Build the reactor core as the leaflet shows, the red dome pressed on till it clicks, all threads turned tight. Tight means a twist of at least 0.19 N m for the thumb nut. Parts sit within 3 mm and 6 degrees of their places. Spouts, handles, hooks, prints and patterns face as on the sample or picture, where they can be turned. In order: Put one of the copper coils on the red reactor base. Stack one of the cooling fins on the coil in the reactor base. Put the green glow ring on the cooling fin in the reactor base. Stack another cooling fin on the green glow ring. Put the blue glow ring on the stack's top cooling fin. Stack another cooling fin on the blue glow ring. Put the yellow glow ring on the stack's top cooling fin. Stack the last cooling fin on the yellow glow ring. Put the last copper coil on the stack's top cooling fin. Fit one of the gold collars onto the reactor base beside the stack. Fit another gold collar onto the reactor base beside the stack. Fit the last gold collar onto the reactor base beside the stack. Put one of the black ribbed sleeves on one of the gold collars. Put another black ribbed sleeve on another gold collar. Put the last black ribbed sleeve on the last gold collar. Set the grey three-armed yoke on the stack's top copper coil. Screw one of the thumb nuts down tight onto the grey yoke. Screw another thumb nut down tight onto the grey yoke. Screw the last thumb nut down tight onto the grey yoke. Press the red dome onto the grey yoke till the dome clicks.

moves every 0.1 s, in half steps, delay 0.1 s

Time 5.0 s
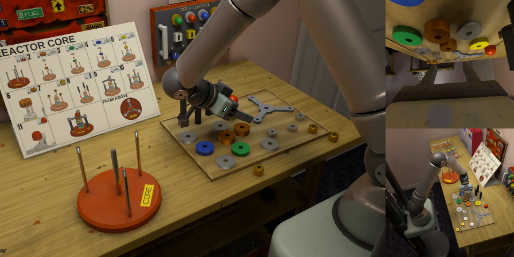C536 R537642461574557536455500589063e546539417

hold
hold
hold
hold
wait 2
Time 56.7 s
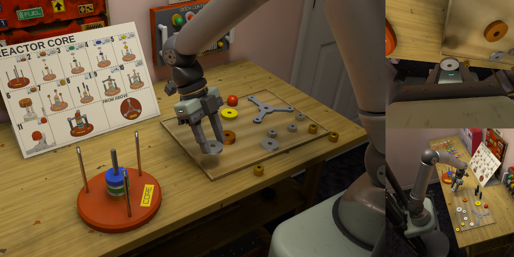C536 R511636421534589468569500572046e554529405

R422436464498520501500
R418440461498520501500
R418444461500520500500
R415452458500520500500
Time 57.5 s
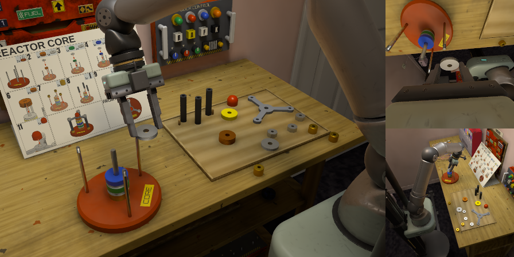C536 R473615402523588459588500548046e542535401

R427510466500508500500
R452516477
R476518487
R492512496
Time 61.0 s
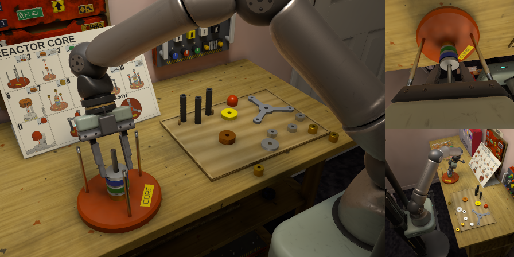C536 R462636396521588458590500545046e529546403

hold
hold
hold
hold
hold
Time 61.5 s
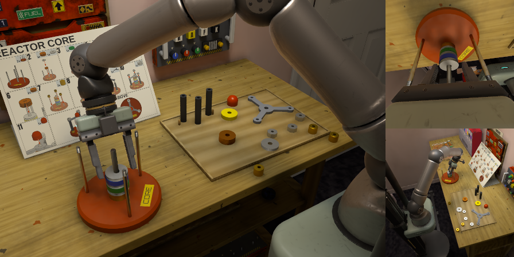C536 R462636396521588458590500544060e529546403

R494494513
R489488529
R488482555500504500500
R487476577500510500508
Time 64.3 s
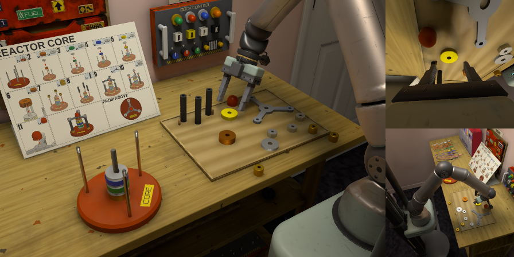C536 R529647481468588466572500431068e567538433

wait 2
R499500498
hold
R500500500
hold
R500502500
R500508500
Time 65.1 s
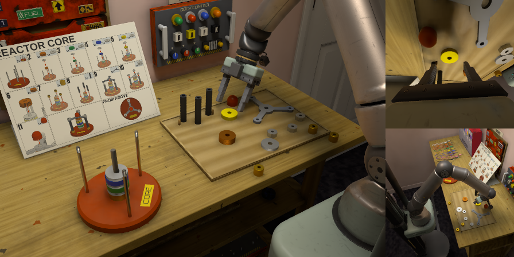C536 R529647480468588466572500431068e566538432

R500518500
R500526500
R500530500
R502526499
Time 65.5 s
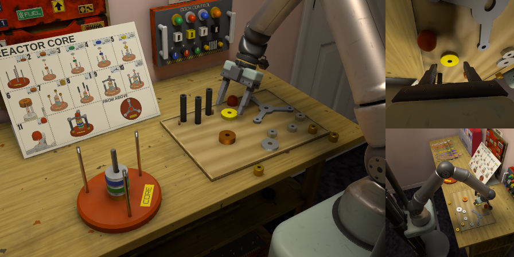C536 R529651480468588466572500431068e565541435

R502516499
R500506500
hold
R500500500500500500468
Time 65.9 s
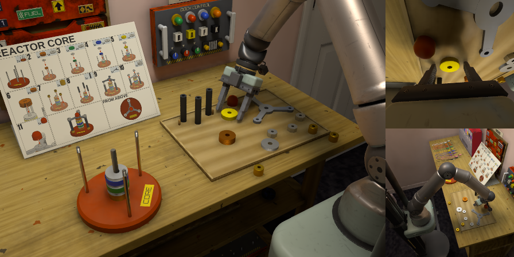C536 R529655480468588466572500431068e565542436

hold
hold
hold
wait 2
R500486500
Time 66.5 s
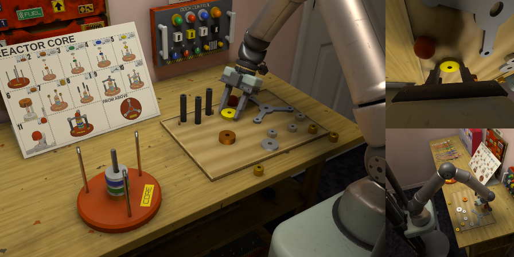C536 R529655480468588466572500431047e565542436

R499466498
R496436495500498500500
R492414490500492500500
R482402479500482500500
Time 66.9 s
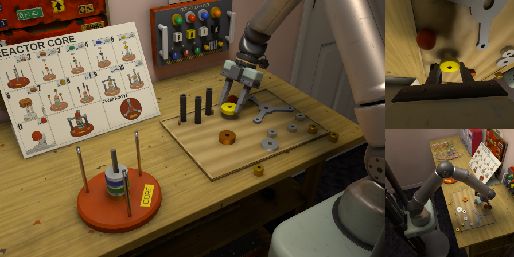C536 R528644480468588466573500432047e567536430

R474404467500474500500
R463414454500470500500
R455424444498466501500
R445438433497464499500
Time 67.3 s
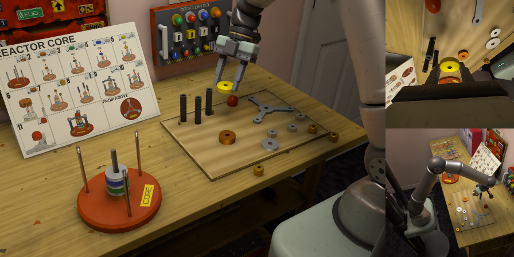C536 R522624471475589461585501448047e568530420

R439452428500464500500
R437466422500466500500
R436474421498466501500
R432484420498466501500
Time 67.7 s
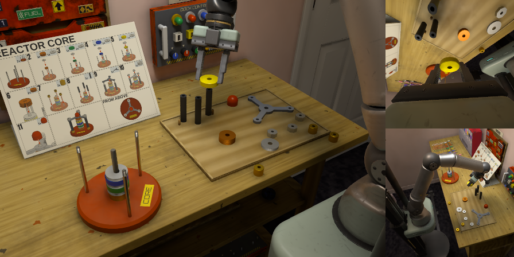C536 R509614454488588455596500473047e564527412

R431492418500466500500
R433498417500464500500
R432504420500464500500
R432506420500466500500
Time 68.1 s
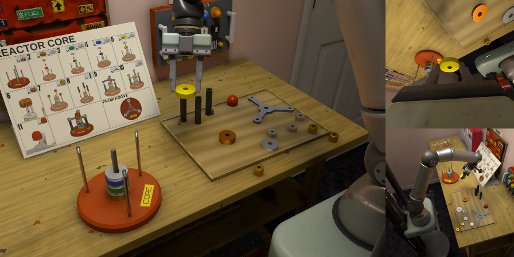C536 R494613436500588453600500500047e557529409

R433506417498466501500
R434506419498466501500
R432506422500466500500
R432504420500470500500
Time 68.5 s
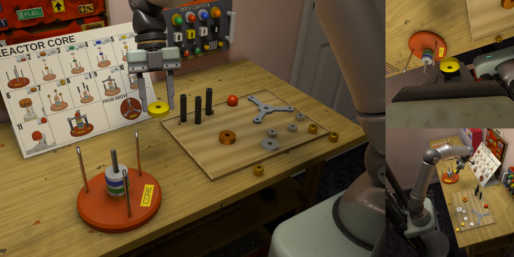C536 R479614418513588454596500527046e547533406

R432504420501474502500
R439508428501480502500
R448510436500490500500
R465514459
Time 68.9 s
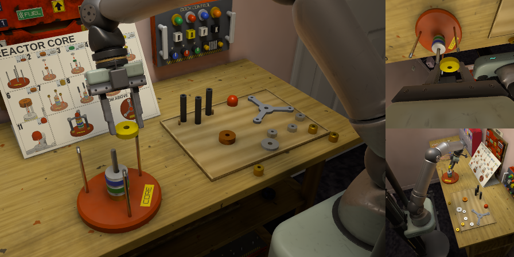C536 R465615401521588458590500544047e536539402

R482518479
R494512494498500501500
R499504498
hold
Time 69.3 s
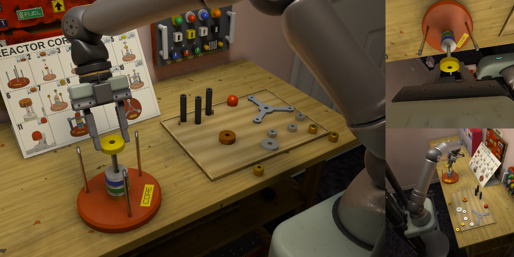C536 R462618396521588458590500544046e534541402

hold
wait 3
R500502500
R498504501
R498508501
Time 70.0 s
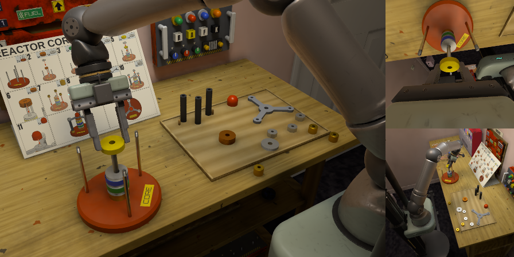C536 R462619396521588458590500544046e534541402

R500510500
R502510499
R500508500
hold
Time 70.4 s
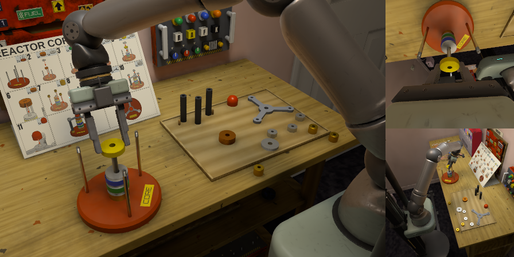C536 R462621396521588458590500544046e533541402

hold
hold
R500508500
R500518500
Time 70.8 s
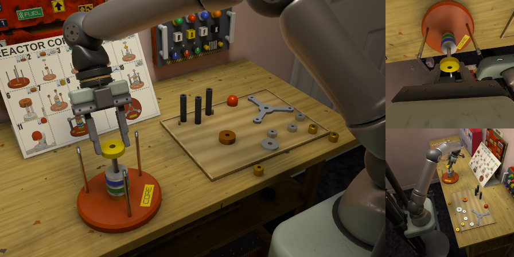C536 R462622396521588458590500544046e533542402

R500534500
R500544500
R500544500
R500538500
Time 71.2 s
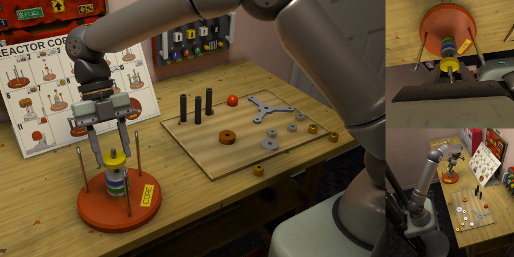C536 R462630396521588457590500544046e531544403

R500528500
R500516500
R500506500
R500502500500500500515
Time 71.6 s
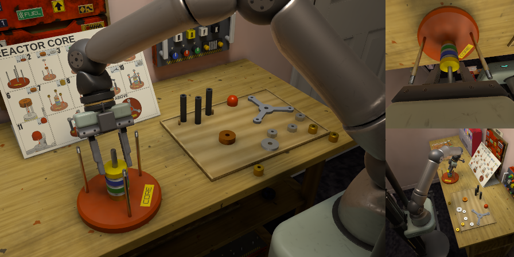C536 R462634396521588458590500544046e530545404

hold
hold
hold
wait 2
R496494514
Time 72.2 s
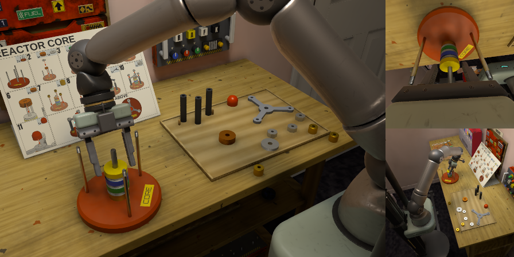C536 R462634396521588457590500544061e530545404

R489488529
R483482555
R485474577500502500504
R497472594
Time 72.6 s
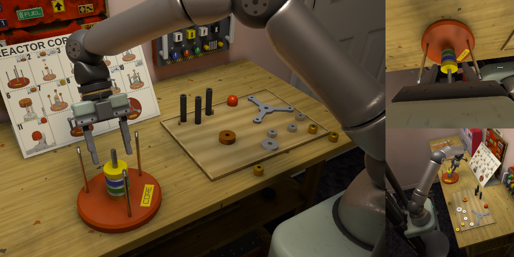C536 R458630408521588457590500544066e528549408

R517476596500504500500
R542482589500504500500
R563490578500504500500
R579496563502506499500
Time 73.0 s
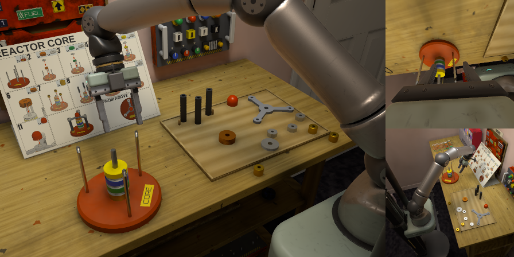C536 R466626428519588457591500541065e533548415

R590502551502506499500
R597506540500504500500
R599510533500504500500
R600514526500504500500
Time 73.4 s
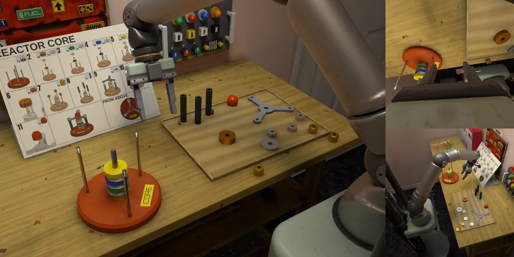C536 R487627438517588456593500537065e546539417

R602514519500504500500
R603516515500506500500
R602516513
R603518511499504498500
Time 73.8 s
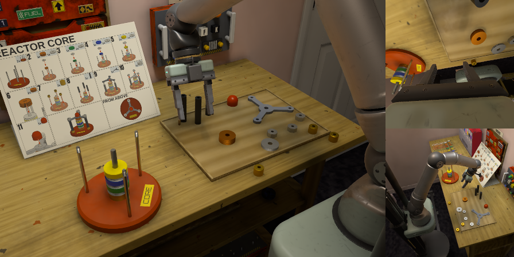C536 R510631442515588456594501534065e558531416

R603518509499506498500
R602520507502506499500
R603520504502504499500
R603522502499504498500
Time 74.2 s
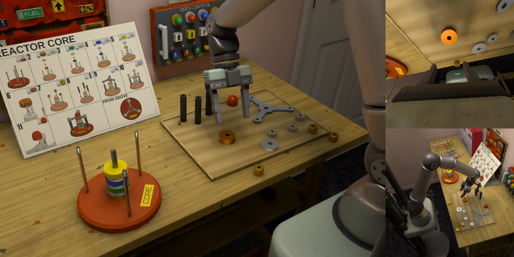C536 R533636444514589456595500530065e568527414

R598528502
R584536503500502500500
R566542502
R540538501
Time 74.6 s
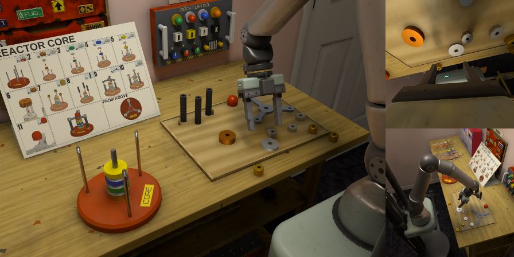C536 R552643444513588455596501528065e573526415

R515528501
R504514501
hold
R500500500
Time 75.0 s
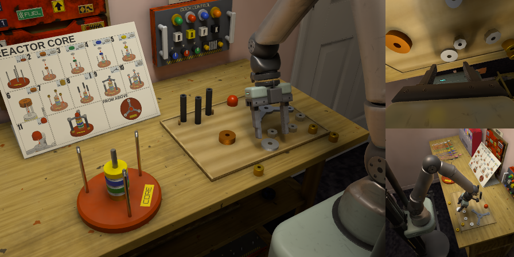C536 R554647444513588455596500528065e572527417

hold
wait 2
R500508500
R500518500
R498528501
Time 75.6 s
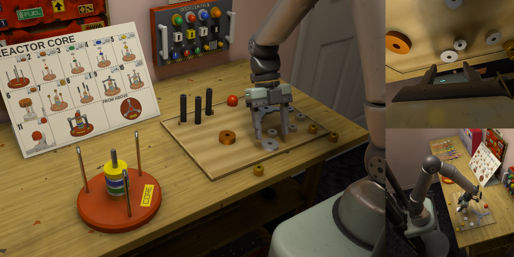C536 R554649444513588455596500528065e572528418

R498532501
R500524500
R500514500
R500506500
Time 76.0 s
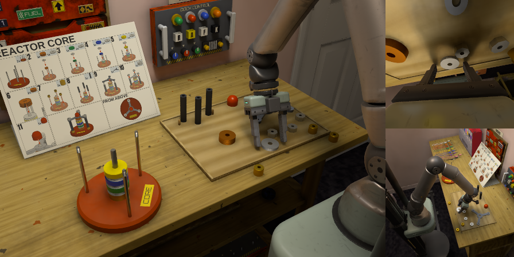C536 R554654444513588455596500528065e570530422

hold
R500500500500500500468
hold
hold
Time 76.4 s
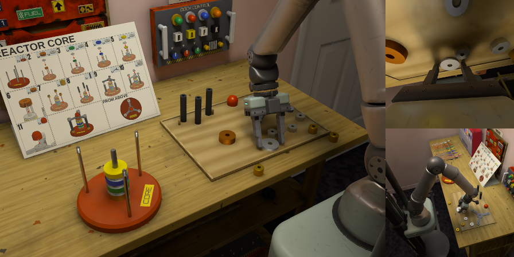C536 R554655444513588455596500528046e570530422

hold
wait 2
R500486500
R495472498
R474456486
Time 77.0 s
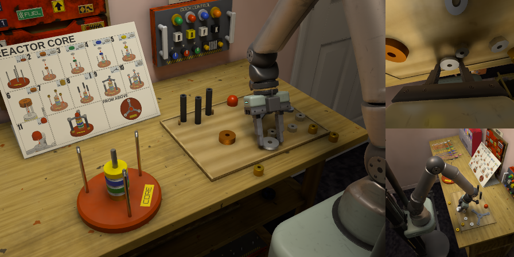C536 R553651444513588455596500528046e571529420

R449446475
R431444465
R420450460
R417456457
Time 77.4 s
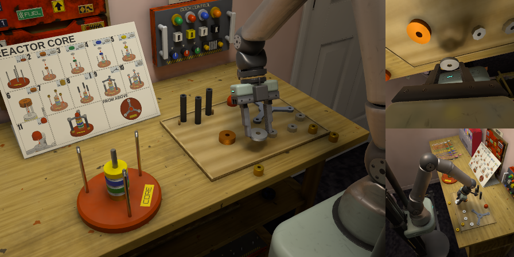C536 R539640437513588455596500528046e570525411

R415460458
R415460458
R413460458
R415462458
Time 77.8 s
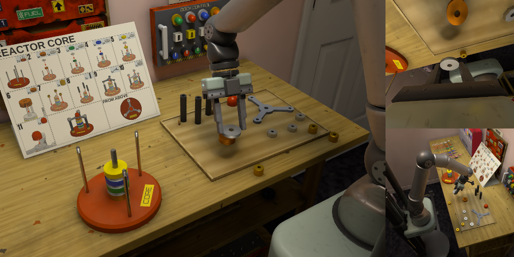C536 R521631427513588455596500528046e567524406

R415462458
R413462456
R413462456
R413466456
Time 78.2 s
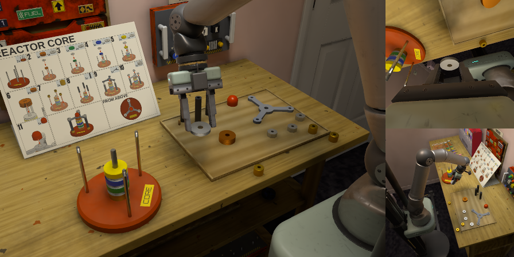C536 R502622417513588455596500528046e561525403

R413468456
R413472456
R410478455
R409484453
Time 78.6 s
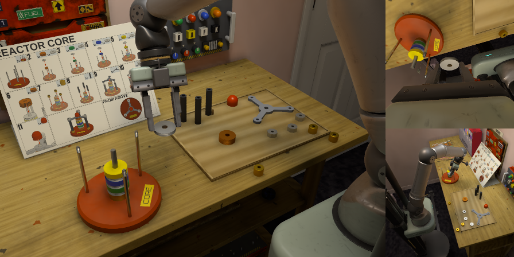C536 R482616407514588455596500528046e552529403

R410492455
R418502461
R431512465
R456518477
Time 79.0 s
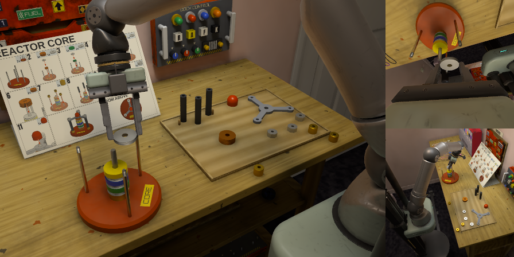C536 R464616398514588455596500528046e540536403

R479518488
R492510496
hold
hold
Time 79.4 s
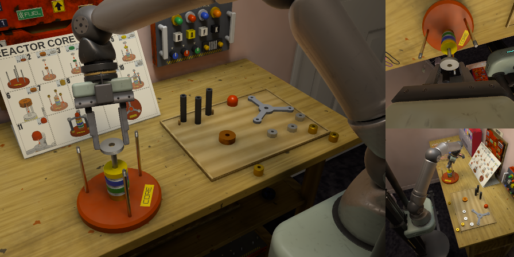C536 R461618396513588455596500528046e537538403

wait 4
R501502502
R501506502
R500508500
R500510500
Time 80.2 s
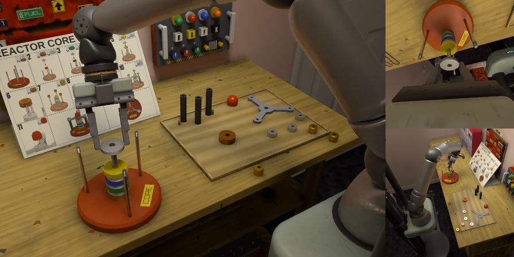C536 R461619396513588455596500528046e537539403

R502510499
R500508500
hold
hold
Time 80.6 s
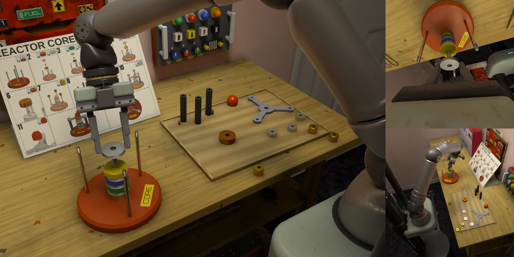C536 R462621396513588455596500528046e537539403

hold
R500510500
R500522500
R500536500
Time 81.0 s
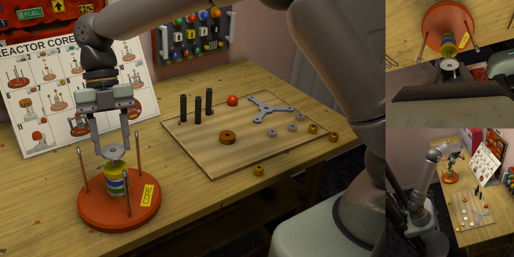C536 R461623396513588455596500528046e536539403

R500544500
R500536500
R500520500
R502510499
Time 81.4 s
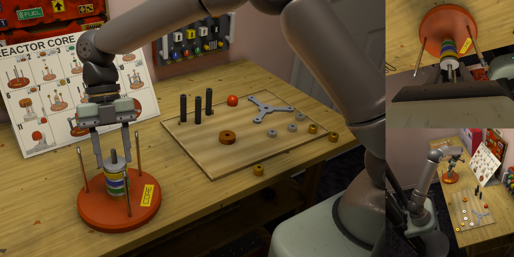C536 R461631396513588455596500528046e534542404

R500504500500500500513
hold
hold
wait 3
R503486501
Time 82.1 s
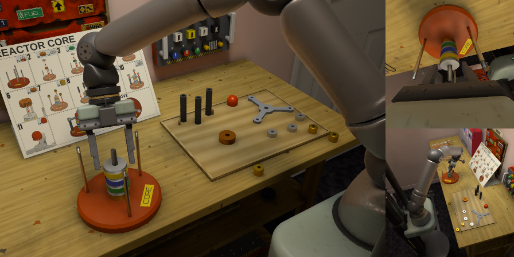C536 R461631396513588455596500528059e534542404

R506470504
R517448513
R530436525500500500504
R551444542
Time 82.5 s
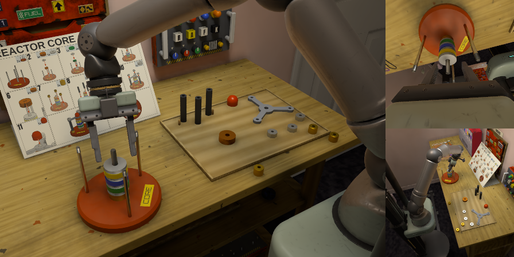C536 R464623398513588455596500528059e539537404

R568464555
R577484564
R578498566
R577508564
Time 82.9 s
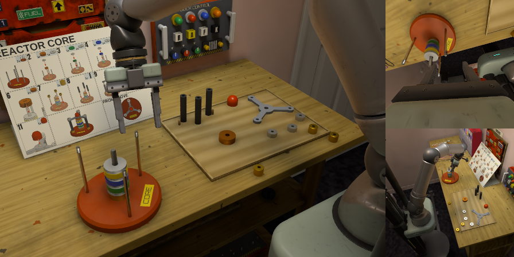C536 R479616411513588455596501528063e551531406

R577516564
R577522564
R577524564
R577528562
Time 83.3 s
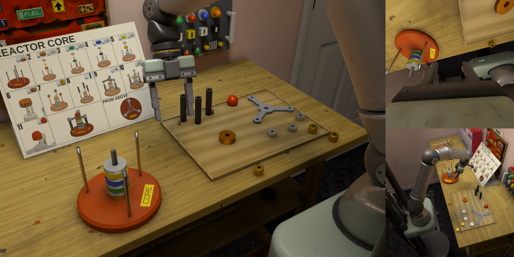C536 R496620426513588455596500528063e558528409

R574532561
R572536560
R572540560
R569550557
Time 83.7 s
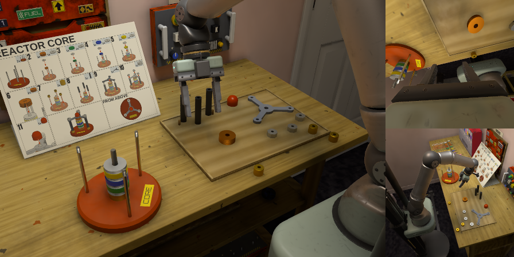C536 R512627439513588455596501528063e562529414

R560560551
R547564539
R533562527
R515548514
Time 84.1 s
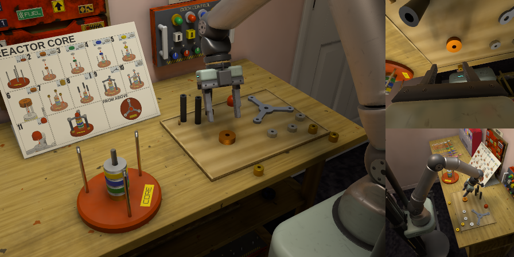C536 R524641450513588454596500528063e562533422

R506532504
R503514501
hold
hold
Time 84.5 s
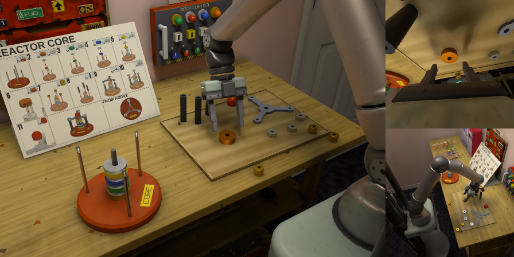C536 R526647451513588455596500528063e561535424

hold
hold
R500508500
R500518500
R498528501
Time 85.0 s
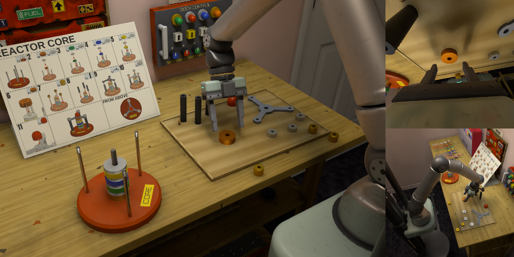C536 R526648451513588455596500528063e560536425

R500530500
R500524500
R501516502
hold
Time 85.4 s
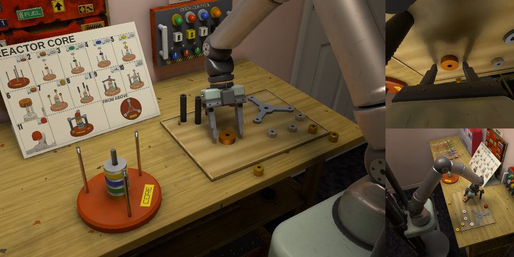C536 R526653451513588455596500528063e558538427

hold
R500500500500500500469
hold
hold
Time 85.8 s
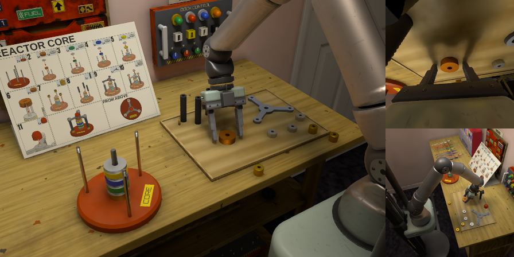C536 R526654451513588455596500528044e558538428

hold
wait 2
R499484498
R494466496
R477444483
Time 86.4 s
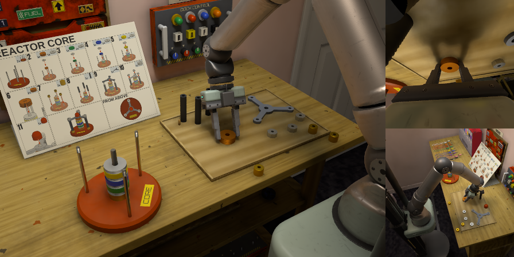C536 R526651451513588455596500528044e559537426

R459430468
R446426453
R440428449
R435432447
